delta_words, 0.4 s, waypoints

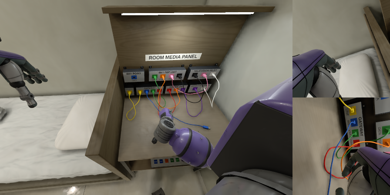R 148 513 319, 63 73 26, -34 -4 94, 15, tips 17 26 107, 18 68 108, 7 43 74, -10 40 66. L -320 189 216, 0 100 0, 45 0 -89, 96, tips 15 12 123, 21 -106 124, 4 -106 125, -13 -107 122. Base. Head -27 46. Camera 1376, 0 72 70, 100 0 0

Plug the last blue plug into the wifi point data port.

R right 126 down 20 near 28 cw 27 close 1t500500500m500500499r500500500 L right 0
